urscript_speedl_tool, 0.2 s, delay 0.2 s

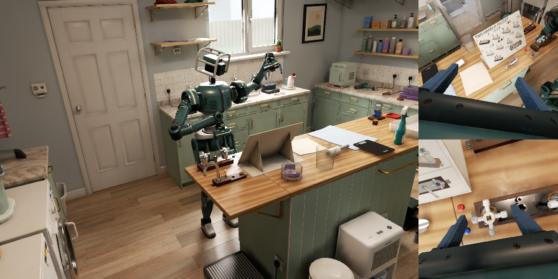R 54 808 1826, 16 93 -33, -89 0 -45, 84. L 465 432 2275, 2 57 -82, -90 36 23, 110. Base. Camera 1811, -2 38 93, 100 6 0

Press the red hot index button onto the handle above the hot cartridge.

speedl(in_tool([0.043, -0.088, -0.033, -0.26, 0.14, 0.59]), a=5) # right
rq_move(163) # right
speedl(in_tool([0.000, 0.000, 0.000, 0.00, 0.00, 0.00]), a=5) # left
rq_move(0) # left
set_base([0.000, 0.000, 0.00])
